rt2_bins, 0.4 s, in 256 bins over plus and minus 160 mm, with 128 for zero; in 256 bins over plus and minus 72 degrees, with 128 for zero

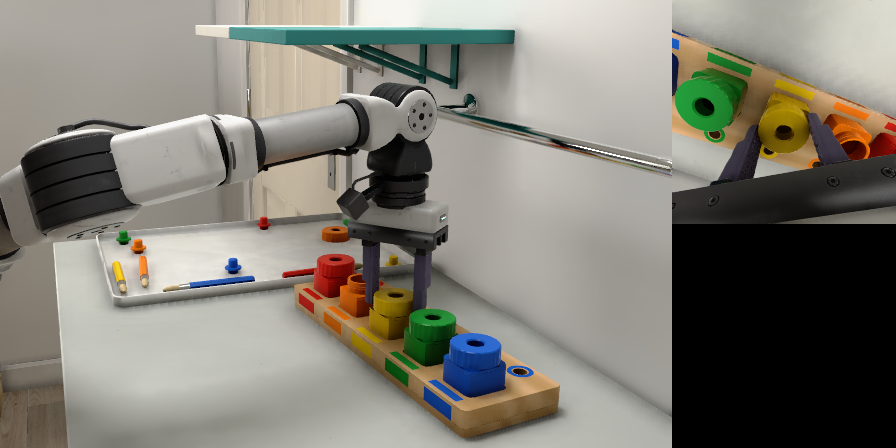R 743 -235 76, 0 1 -100, -64 76 0, 52. Base. Camera 355 -1025 402, 35 90 -26, 93 -36 1

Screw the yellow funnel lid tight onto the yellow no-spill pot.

0 128 128 128 128 129 128 107 128 128 128
